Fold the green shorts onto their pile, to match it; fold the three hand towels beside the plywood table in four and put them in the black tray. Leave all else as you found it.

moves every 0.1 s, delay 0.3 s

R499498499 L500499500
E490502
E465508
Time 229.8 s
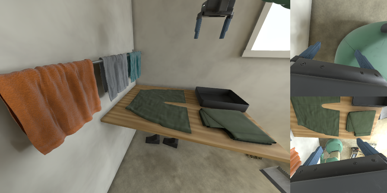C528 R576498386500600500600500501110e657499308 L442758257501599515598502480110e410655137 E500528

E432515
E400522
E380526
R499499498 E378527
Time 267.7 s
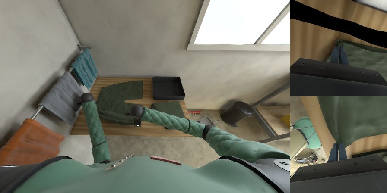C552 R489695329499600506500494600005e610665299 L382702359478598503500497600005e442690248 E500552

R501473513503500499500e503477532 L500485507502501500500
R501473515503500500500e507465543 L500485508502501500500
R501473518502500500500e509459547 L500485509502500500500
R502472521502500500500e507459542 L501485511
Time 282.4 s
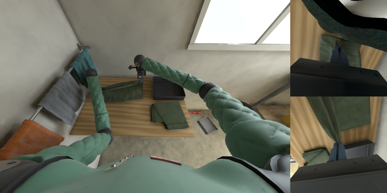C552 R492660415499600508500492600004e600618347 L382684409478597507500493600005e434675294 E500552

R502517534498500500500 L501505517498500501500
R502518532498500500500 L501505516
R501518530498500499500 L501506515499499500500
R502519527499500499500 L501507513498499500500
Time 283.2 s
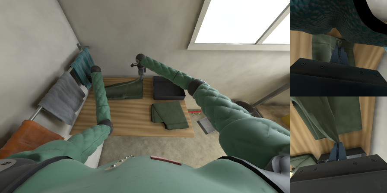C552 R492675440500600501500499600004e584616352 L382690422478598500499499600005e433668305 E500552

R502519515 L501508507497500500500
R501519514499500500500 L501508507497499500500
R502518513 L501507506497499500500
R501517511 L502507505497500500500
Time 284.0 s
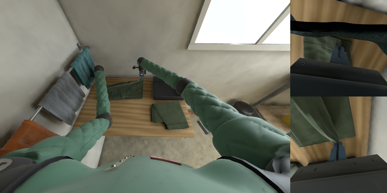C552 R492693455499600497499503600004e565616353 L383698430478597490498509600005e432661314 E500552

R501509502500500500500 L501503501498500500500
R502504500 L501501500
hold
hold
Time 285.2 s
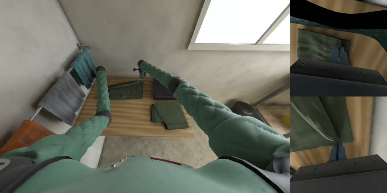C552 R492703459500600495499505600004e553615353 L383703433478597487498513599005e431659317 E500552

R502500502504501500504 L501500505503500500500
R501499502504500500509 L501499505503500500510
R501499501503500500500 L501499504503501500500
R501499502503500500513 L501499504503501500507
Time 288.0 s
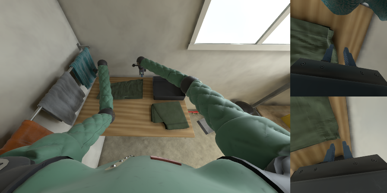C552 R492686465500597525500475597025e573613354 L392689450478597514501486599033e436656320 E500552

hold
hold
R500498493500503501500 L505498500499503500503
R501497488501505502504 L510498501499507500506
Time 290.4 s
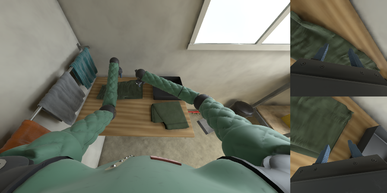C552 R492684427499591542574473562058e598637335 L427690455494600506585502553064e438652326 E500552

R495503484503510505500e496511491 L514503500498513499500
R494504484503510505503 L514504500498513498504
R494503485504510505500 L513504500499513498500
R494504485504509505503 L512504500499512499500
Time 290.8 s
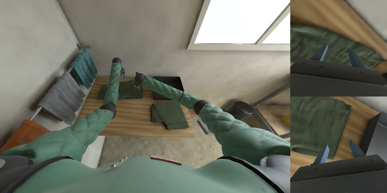C552 R490686421498589546583476550065e599642330 L432692456496600504593502537067e438651327 E500552

R495503488503508505500 L511504499499511499500
R495504489503508504500 L510503499499510499503
R495503490503508503500 L508503499498509499500
R495502490502507503504 L507502500499509499500
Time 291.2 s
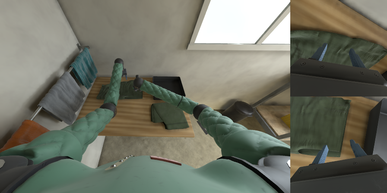C552 R487688415498586551592481535071e598649324 L438694457499600502599501517071e439649328 E500552

R495502492502506503500 L506502499499508499500
R496502493502505503500 L506501499499506500500
R498501496 L504499499500503500500
hold
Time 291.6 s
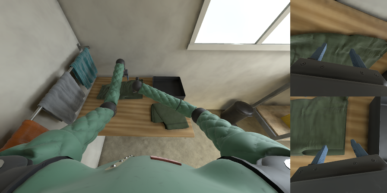C552 R485690411500584554596485524075e596653320 L442697457500600500600500504074e439648329 E500552

hold
R501498499
hold
hold
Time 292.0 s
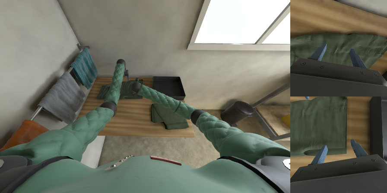C552 R485691410500584555597486522075e595654319 L443697457500600500600500501074e439648329 E500552

R500499499 L500498499
R499500499 L499499500
hold
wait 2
Le494490509
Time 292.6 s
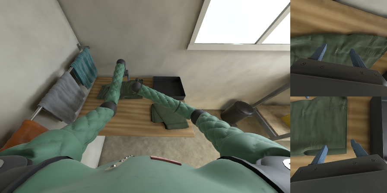C552 R484691410500584555597486522075e595655319 L442697457500600500600500501074e439648330 E500552

Le482488510
Le474487511
Le472485511
Le474483512
Le476481512
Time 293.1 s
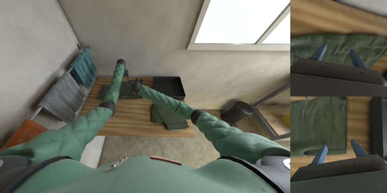C552 R484691410500584555597486522075e595655319 L442697457500600500600500501074e435648330 E500552

Le478481513
Le479479514
Le480478514
L500497499e483477514
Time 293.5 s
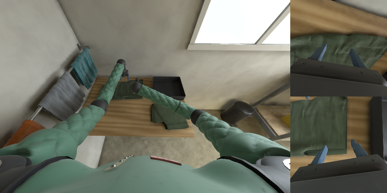C552 R485691410500584555596486522075e595655319 L442698457500600500600500501074e420643331 E500552

Le485476515
Le488475515
Le490475515
Le492475515
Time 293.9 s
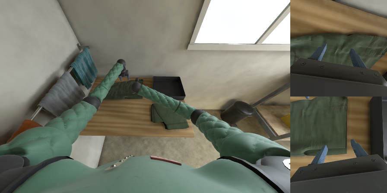C552 R485691410500584555596486522075e595655319 L442697457500600500600500501074e408636334 E500552

Le493474516
Le496474516
L501497499e498474516
Le501474516
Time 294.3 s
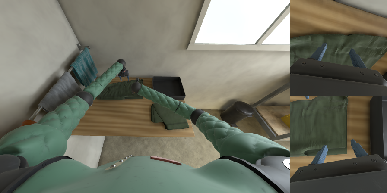C552 R485691410500584555596486522075e595655319 L442697457500600500600500501074e400626338 E500552

Le503478514
hold
hold
hold
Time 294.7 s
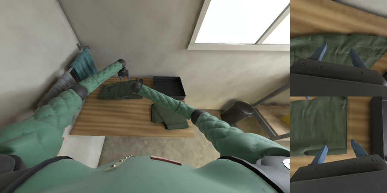C552 R485691410500584555596486522075e595655319 L443697457500600500600500501074e394616341 E500552

L501498498
hold
R496498499500501501500
R486499500501502502500 L501499499
R474500500501503502497e473502506
R467501500501505503500e465502507 L500499499
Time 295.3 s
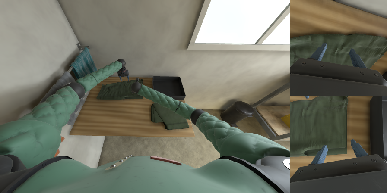C552 R485691410500584555597486522075e595655319 L443697457500600500600500501074e394615342 E500552

R464501500501506504500e462503505 L500499500500500500497
R462503499502506504500e460505503 L501500500
R462503499502506504500e459504502 L502500499500501500497
R464504499502507505500 L501501499
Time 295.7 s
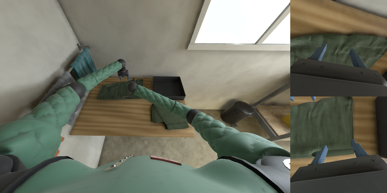C552 R473692411500583555598490516072e583656321 L442697457500600500600500501074e394615342 E500552

R467505500501506505500 L501502499
R468508500501504504497 L502503498
R471509501501503502497 L502504498
R474511500500503502497e469497502 L501506499
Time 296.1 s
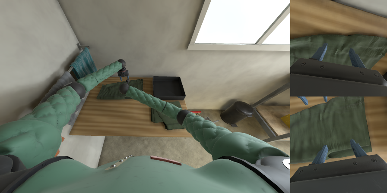C552 R458694411500582557600496506072e567659320 L443699458501600500600499500070e395616342 E500552

R481512500500502502500 L501506499
R490511499 L501506499
R497510499500501501500 L501506499
R499509499 L501506499
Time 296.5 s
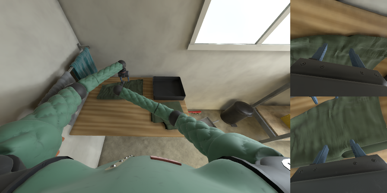C552 R447698411500582557600499502069e558659319 L443701458501600500600499500070e397617342 E500552

R500508499 L501506499
R501507499 L500506499
R501506499 L500506499
R501506499 L501506498
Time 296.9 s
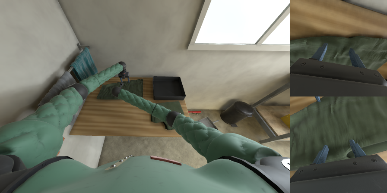C552 R443704411500582557600500500069e554660318 L443705458501600500600499500070e399618342 E500552

R501505499 L501505498
R501503499 L501504499
R501501499 L501502499
hold
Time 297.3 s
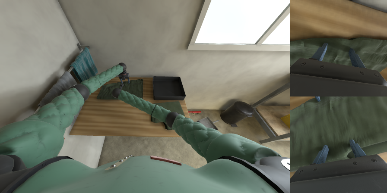C552 R443707411500582557600500500069e554660317 L443708458501600500600499500070e400619342 E500552

R501500500
hold
hold
R501499499500500500490 L501499499500500500490
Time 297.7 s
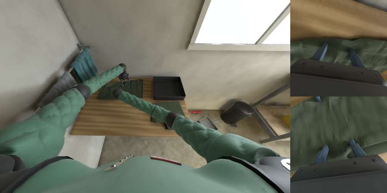C552 R443708412500582557600500500069e554661317 L443710458500600500600500500070e401620342 E500552

L501499499500500500490
R501500500500500500493 L501499498500500500492
hold
hold
hold
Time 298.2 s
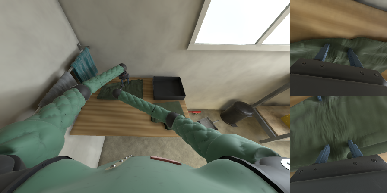C552 R443708412500582557600500500056e553661317 L443710458501600500600499500060e401620342 E500552

R502500499500500500490 L501500499500500500490
hold
L501499498
hold
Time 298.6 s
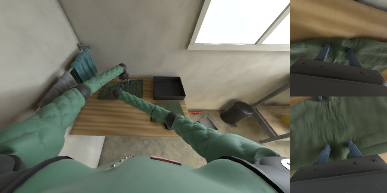C552 R443708412500582557600500500047e554661317 L443710458501600500600499500047e401620342 E500552

R501500499500500500490 L501500498500500501490
R501500499500500500490
R501500499500500500497 L501499498500500500497
hold
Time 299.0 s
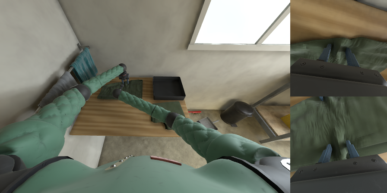C552 R443708412500582557600500500046e554661317 L443710458501600500600499500046e401620342 E500552

hold
hold
R502500500500500500490 L500500499500500500490
hold
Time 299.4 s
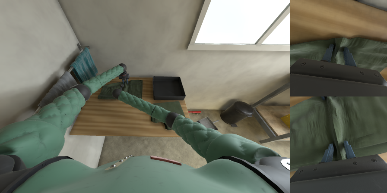C552 R443708412500582558600500500034e553661317 L443710458500600500600500500034e401620342 E500552

R501500499500500500497 L501499498500500500497
R501500499
R501500499500500500490 L500500498500500500490
hold
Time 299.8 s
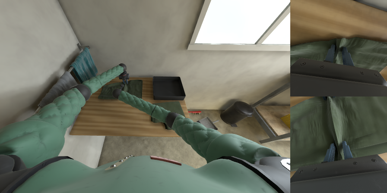C552 R443708412499582558600500501025e554661317 L443710458500600500600500500024e401620342 E500552

R502500499500500500497
hold
R502500500499500500495 L501500498500500501494
R502500500499500500495 L501500498500500501494
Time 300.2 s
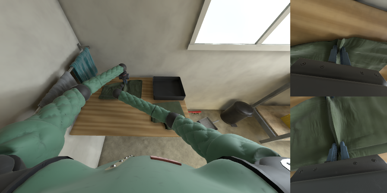C552 R443708412499581558600500501011e554661317 L443710458501600500600499500012e401620342 E500552

R501501499
hold
hold
R501501499500501500490
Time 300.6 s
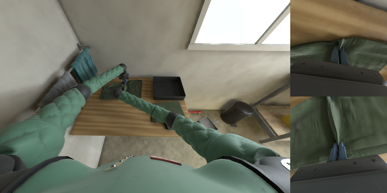C552 R443708412499582558600501501005e554661317 L443710458500600500600500500004e401620342 E500552

hold
hold
hold
hold
hold
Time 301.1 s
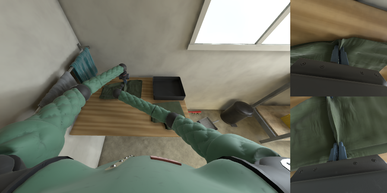C552 R443708412500582558600501500004e553661317 L443710458500600500600500500004e401620342 E500552

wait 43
R502495499 L502494498
R503489498e500495506 L502488498
R503483498 L503483498e505492506
R504479498 L504479497
R504477497 L504475497
R504476497 L503475497
R503477497 L503477497
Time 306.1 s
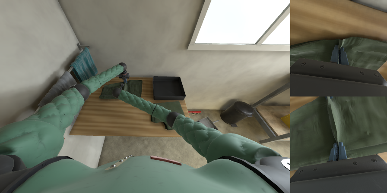C552 R444705411500582558600501500004e555660318 L444707457500600500600500500004e399618342 E500552

R503479497 L504479497
R503481498 L503481498
R503485498 L503485499
R502490498 L501490499
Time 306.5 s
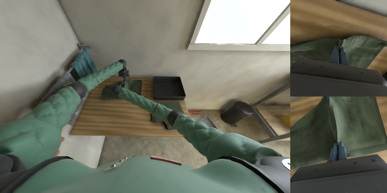C552 R445695410499582557600501500004e557659319 L445696457500600500600500500004e394615342 E500552

R502496499e498495506 L501495498
Re497495505
hold
hold
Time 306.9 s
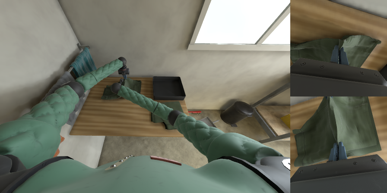C552 R446690410500582557600501500004e558658320 L445691456500600500600500500004e393614342 E500552

hold
L502498499
hold
hold
hold
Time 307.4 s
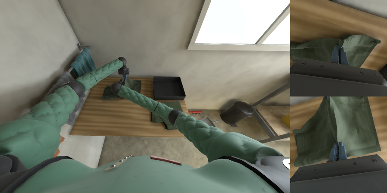C552 R446690410500582557600500500004e558658320 L445692456500600500600500500004e393614342 E500552

R504494498500498500500 L503493498500498500500
R507489497500497500500 L505489498500497500500
R511484497500496500500 L508485498501496500500
R514482497500496500500 L509483497500496500500
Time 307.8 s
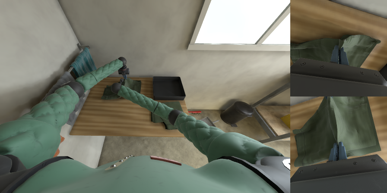C552 R446690410500582557600500500004e558658320 L446692456500600500600500500004e393614342 E500552

R518480498500496500500 L511480497500495500500
R521479497500495500500 L512478497500495500500e510493508
R524478497500494500500 L513477496500495500500e509492508
R527476497500494500500 L515475495500494500500
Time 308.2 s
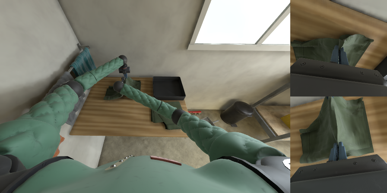C552 R451684409496582557600500506004e564657321 L449686456500600500600500506004e393613342 E500552

R530475497501492499500e532489507 L517474494500491499500
R533474497501489498500e538486508 L518473494501489498500
R534474497500488498500e539486507 L518474493501488498500
R535475498500488498500 L518475492500488498500
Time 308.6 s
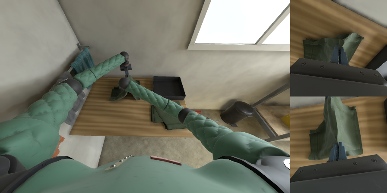C552 R461675409491582557599500515004e575656322 L454676454500600500599500515004e392610343 E500552

R535476498501489498500 L518476492500489498500
R533479498501490498500 L517478493500491498500
R529481498500492499500 L515481494500492499500
R525484498500493499500 L512484494500493499500
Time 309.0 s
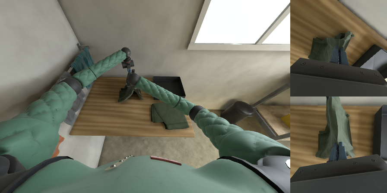C552 R475665408484582556595497532004e593650325 L461666452503600501595497532004e391609344 E500552

R515490498 L507490496
hold
R500498499
hold
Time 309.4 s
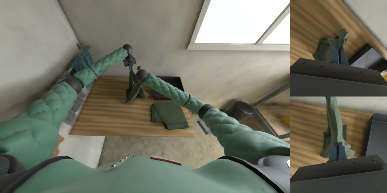C552 R487658408479582554590495542004e607645324 L467659450505600502590495543004e391608344 E500552

hold
hold
hold
hold
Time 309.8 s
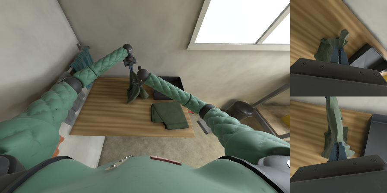C552 R487657408480582554591495542004e607645324 L467659450505600502590495543004e392608344 E500552

hold
R499499499 L499498499 B500498500
R497499500 L497498500 B499496500
R495498501 L496498501 B498495500
